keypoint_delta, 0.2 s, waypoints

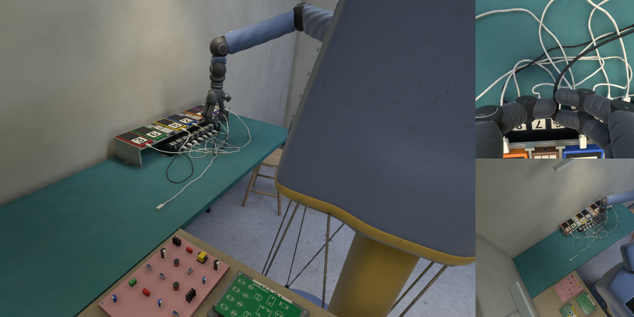R -94 509 1268, -6 100 -2, -60 -5 -80, 0, tips 0 -10 159, 15 10 160, -15 13 160. Base. Camera 629, 3 49 87, 100 -5 0

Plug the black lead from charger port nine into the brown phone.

R482509527500499502502500500t500510493i500491495m500491495 B500500500
